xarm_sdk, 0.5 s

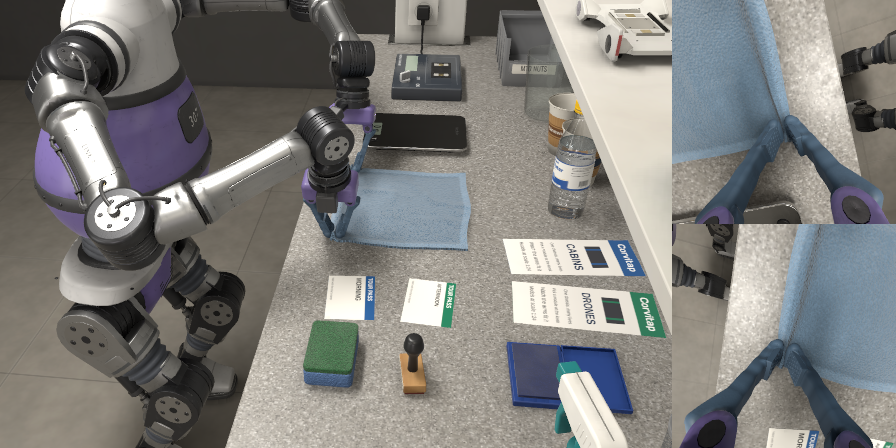R 504 -297 17, 1 25 -97, 100 -3 0, 3. L 508 -73 17, -1 -26 -97, -100 4 0, 3. Camera 648 -1281 680, -12 83 -55, 99 13 -2
right.set_servo_cartesian([504.1, -297.3, 17.0, 179.9, -14.7, 88.2])
right.set_gripper_position(28)
left.set_servo_cartesian([507.9, -73.4, 17.2, -179.8, -15.0, -92.3])
left.set_gripper_position(28)

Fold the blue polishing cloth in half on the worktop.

right.set_servo_cartesian([515.4, -297.4, 43.8, 180.0, -14.8, 88.2])
right.set_gripper_position(0)
left.set_servo_cartesian([515.4, -70.7, 43.4, -179.5, -14.9, -91.5])
left.set_gripper_position(39)
